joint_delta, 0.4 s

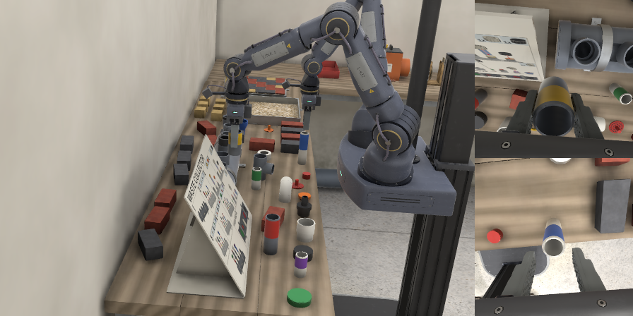R joints 9 8 -11 136 -34 33 8, 278 -301 159, 0 0 -100, 0 -100 0, 43. L joints -25 38 -17 86 -11 61 16, 513 135 241, 0 1 -100, 0 -100 -1, 39. Torso joints 563. Base. Camera 416 1753 859, 5 -92 -38, -100 -7 5

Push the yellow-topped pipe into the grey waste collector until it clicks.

R498500501499499502503500 L438626528342525561584490 B500500500
